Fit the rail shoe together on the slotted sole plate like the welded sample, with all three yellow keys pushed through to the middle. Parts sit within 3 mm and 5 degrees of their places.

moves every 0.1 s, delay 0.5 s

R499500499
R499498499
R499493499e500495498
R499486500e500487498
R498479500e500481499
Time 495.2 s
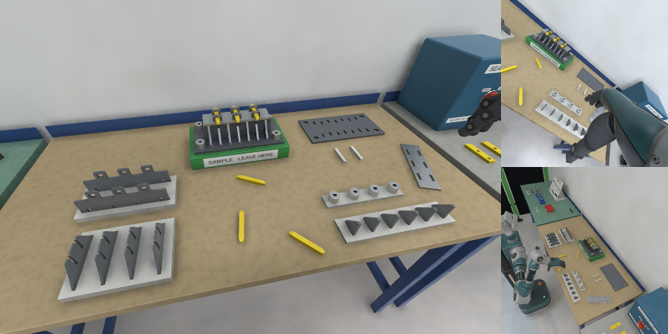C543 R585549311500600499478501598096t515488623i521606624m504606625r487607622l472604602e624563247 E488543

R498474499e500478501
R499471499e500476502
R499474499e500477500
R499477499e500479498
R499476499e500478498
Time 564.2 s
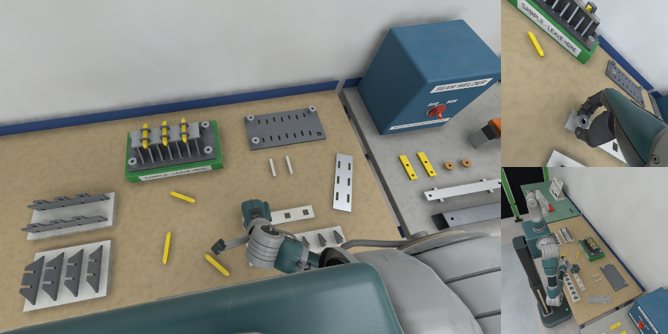C564 R499677293500600500482500598020t514528625i524562626m506563625r490540559l479540553e582624239 E490564

R525492533t503519494m499492496r500502499
R531496542t503521493i497488496m500491496
R534497545
R535498546500500499500
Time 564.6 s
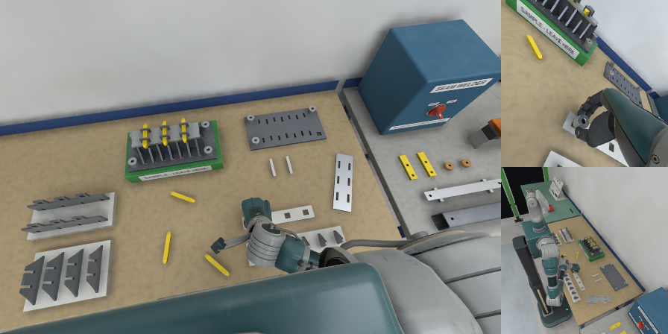C564 R500672294500600500482500598020t515528625i524562626m506563625r490541557l478541552e583623240 E490564

R535497546
R535497545
R535497545
R535498545e516478522
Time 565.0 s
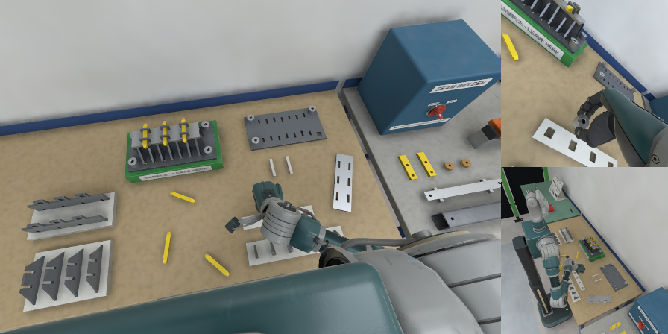C564 R510669308500600500482500598019t515528624i524561626m506562625r490543556l478542551e592617250 E490564

R535498545
R535498545
R535497545500500499500
R535497545
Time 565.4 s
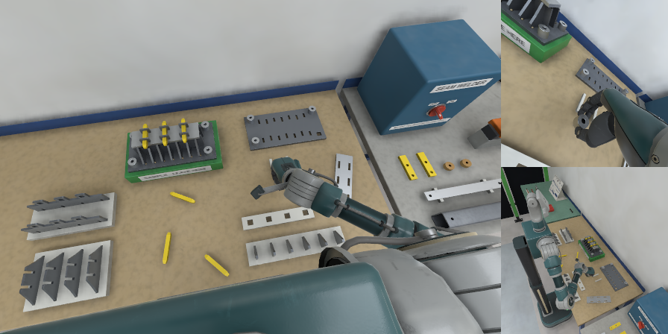C564 R524668327501600499482501598019t515528624i524562626m506562625r490543556l478542551e599609258 E490564

R535497545
R535498544
R533497542
R529499536501500499500
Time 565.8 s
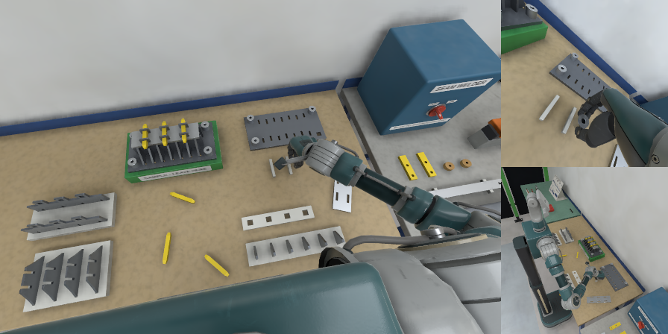C564 R538668345501600499482501598019t515528624i524562626m506562625r490543556l478542551e603602267 E490564

R523501529
R515505519
R509507511
R503505504
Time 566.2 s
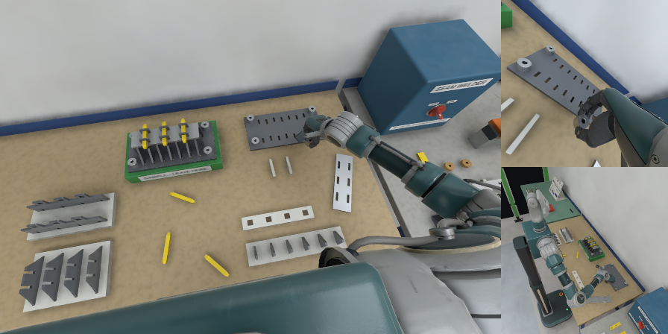C564 R553667364502600498482502598019t515528624i524562626m506562625r490543556l478542551e602598275 E490564

hold
R499499498
hold
hold
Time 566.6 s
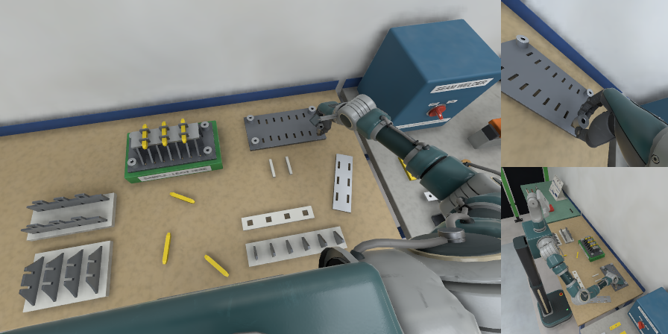C564 R561669375502600499482502598019t515528624i524562626m506562625r490543556l478542551e600598280 E490564

hold
hold
R499498498
hold
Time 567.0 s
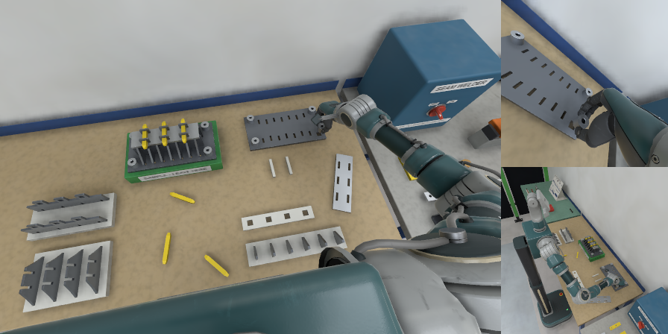C564 R562670376503600499482502598019t515528624i524562626m506562625r490543556l478542551e600599280 E490564

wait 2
R499500499500500501500
R499502499500500502500
R499504499499500503500
R499505498499500503500
R500505499499500503500
R500505498500500503500
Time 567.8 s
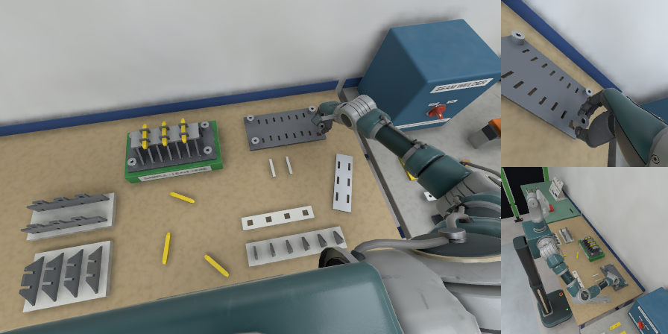C564 R562670376503600499482501598019t515528624i524562626m506562625r490543556l478542551e600598280 E490564

R499504498
R499505498
R499505499
R499505499
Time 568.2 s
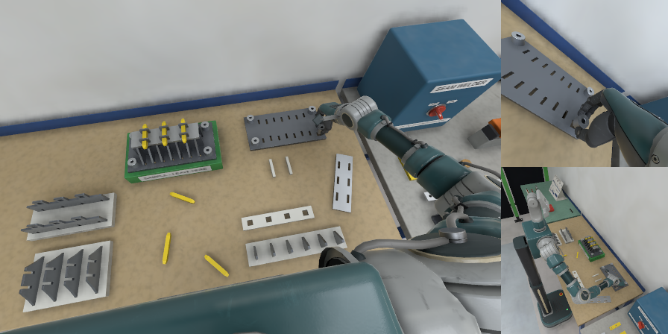C564 R562672376499600498482502598019t515528624i524562626m506562625r490543556l478542551e599599280 E490564

R499505498
R499505498
R499504498
hold
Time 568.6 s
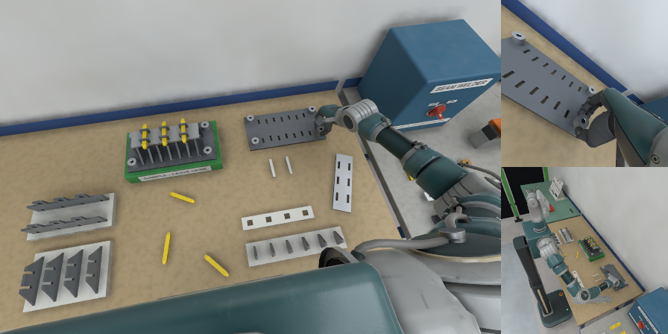C564 R562674376496600498482502598019t515528624i524562626m506562625r490543556l478542551e599600280 E490564

hold
Rt501515496i499490497m499494498
R499501498499500500500t500505499i500497499m500498499
Rt500499500i500501500m500501500
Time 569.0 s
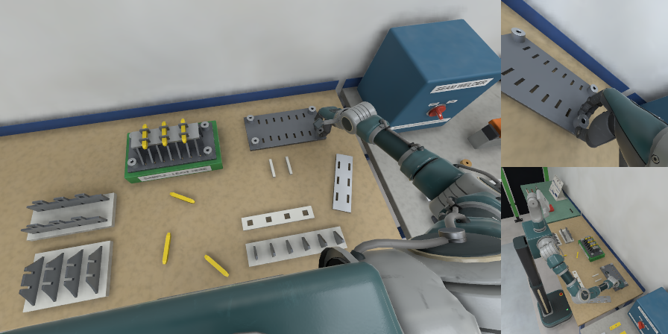C564 R562676376496600498482501598019t515528624i524562626m506562625r490543556l478542551e598601280 E490564

Rt500499500i499502500
Rt500498500i499502500m500502500
Rt500498500i499502500m500502500
Rt500495500i500507500m500506500r500499501l500499501
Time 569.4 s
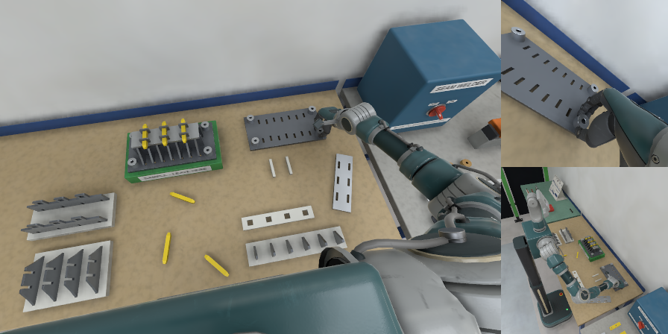C564 R562676376496600498482501598020t515528624i525562626m506562625r490543556l478542551e598601280 E490564

Rt500493500i500512499m500510500r500500503l500500503
Rt500496500i500508499m500507500r500499504l500499504
Ri500503499r500497504l501497504
R499497499r500498506l501498505
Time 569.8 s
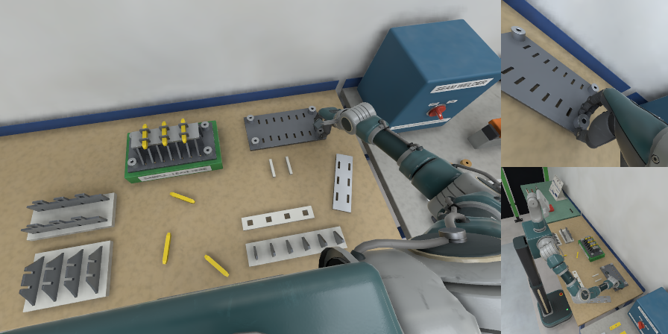C564 R562677376496600497482502598024t515526624i524565626m506565625r490543556l478542551e598601280 E490564

R499492499r500500504
R499485499r500501503
R499476499r500500502l500500501
R499468500501500499500l500500501
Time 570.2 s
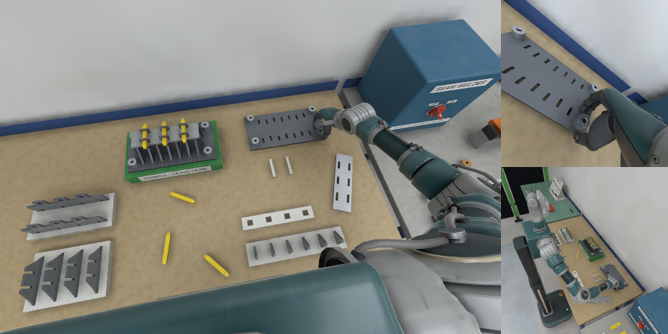C564 R562677376496600497482502598039t515520624i524575625m506573625r490542559l478541554e598601280 E490564

R498459500502500498500
R498454500
R498456499501500498500r500500501
R498462500
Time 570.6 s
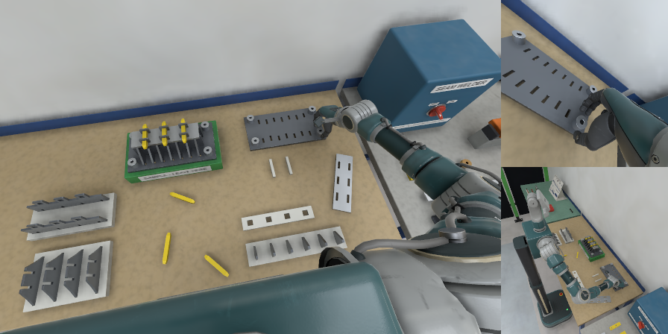C564 R562672376496600497482502598039t515520624i524574625m506573625r490541565l479539559e600599280 E490564

R498472499501500499500
R499481499
R499490498500500499500
hold
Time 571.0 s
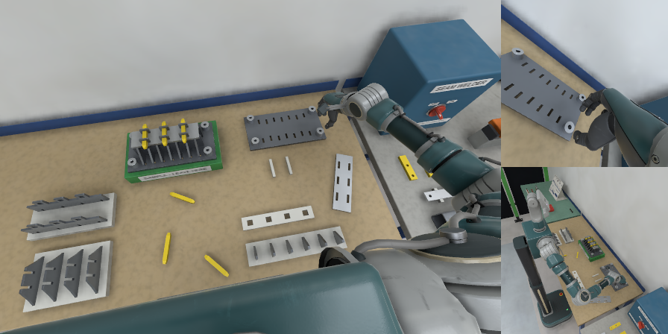C564 R562655376499600499482500598039t515520624i524574625m506573625r490540566l478539559e605592279 E490564

R499499499
hold
hold
B503503500
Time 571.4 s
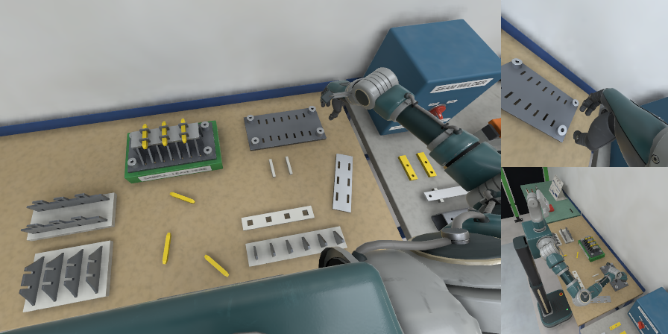C564 R561647376500600500482500598039t515520624i524574625m506573625r490540566l478539560e606589279 E490564

B513510500
B526520500
B537529501
B542534501
B541533501
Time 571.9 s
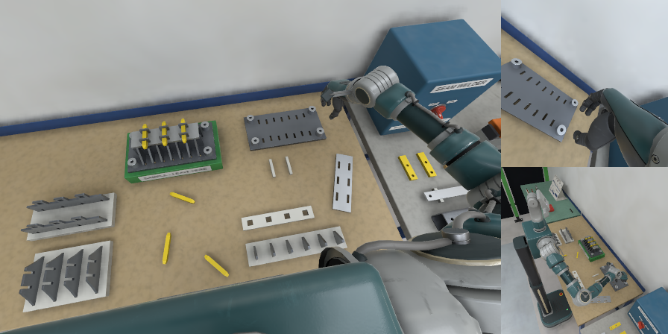C564 R561647376500600500482500598039t515520624i524574625m506573625r490540566l478539560e606589280 E490564

B533526500
B519516500
hold
hold
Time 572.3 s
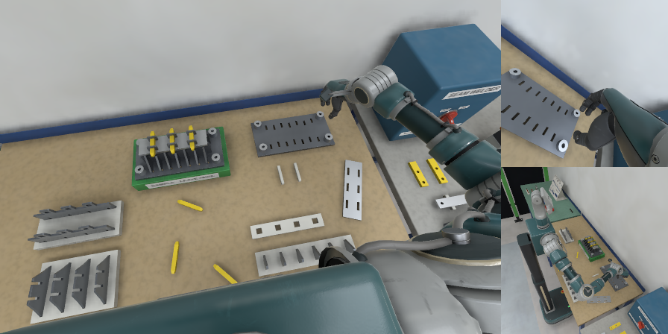C564 R561647376500600500482500598039t515520624i524574625m506573625r490540566l478539560e605589280 E490564

hold
hold
hold
hold
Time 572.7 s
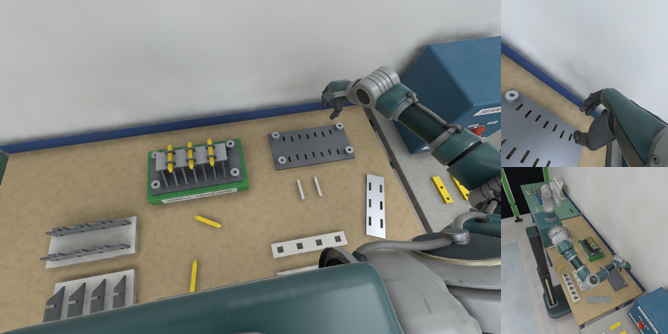C564 R563647375501600500482500598039t515520624i524574625m506573625r490540566l478539560e609588277 E490564

hold
hold
hold
hold
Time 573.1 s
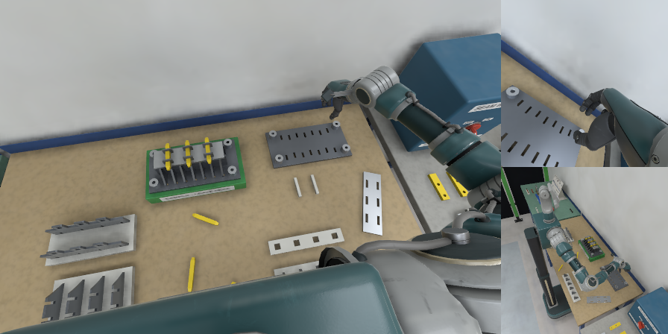C564 R561647376500600500482500598039t515520624i524574625m506573625r490540566l478539560e606589280 E490564

hold
hold
R499498499e501503501
Re503506501
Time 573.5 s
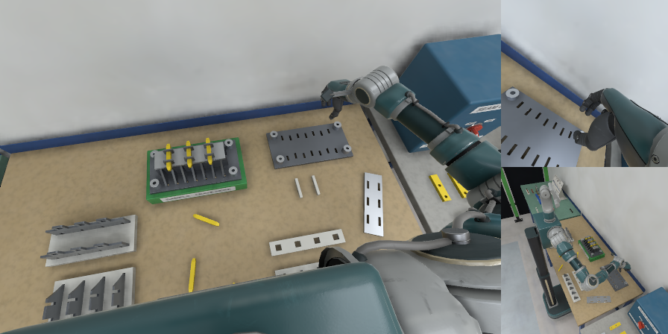C564 R561647376500600500482500598039t515520624i524574625m506573625r490540566l478539560e606589279 E490564

R499498499e503509501
Re503511501
Re503512501
Re504513502
Re503512502
R499499499e503511502
